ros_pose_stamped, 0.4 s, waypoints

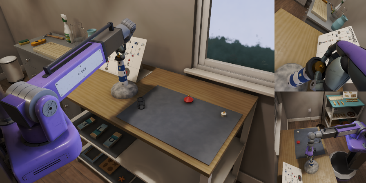R 600 356 1047, 0 0 -100, 7 100 0, 11, tips 17 26 104, 18 69 106, 6 36 86, -9 31 79, -18 32 70. Camera 23 -703 1565, 45 71 -54, 81 -58 -9
pose: {position: {x: 0.5995, y: 0.3556, z: 1.0474}, orientation: {x: -0.034, y: -0.999, z: -0.001, w: 0.001}}
gripper: {position: 0.0110}
thumb: {thumb_x: 0.0175, thumb_y: 0.0263, thumb_z: 0.1043}
index: {index_x: 0.0177, index_y: 0.0685, index_z: 0.1055}
middle: {middle_x: 0.0062, middle_y: 0.0360, middle_z: 0.0861}
ring: {ring_x: -0.0086, ring_y: 0.0315, ring_z: 0.0787}
little: {little_x: -0.0179, little_y: 0.0318, little_z: 0.0703}

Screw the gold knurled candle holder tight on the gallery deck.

pose: {position: {x: 0.5995, y: 0.3557, z: 1.0474}, orientation: {x: -0.035, y: -0.999, z: -0.001, w: 0.001}}
gripper: {position: 0.0000}
thumb: {thumb_x: 0.0184, thumb_y: 0.0429, thumb_z: 0.0976}
index: {index_x: 0.0208, index_y: 0.0498, index_z: 0.0950}
middle: {middle_x: 0.0062, middle_y: 0.0340, middle_z: 0.0821}
ring: {ring_x: -0.0086, ring_y: 0.0305, ring_z: 0.0747}
little: {little_x: -0.0159, little_y: 0.0308, little_z: 0.0662}
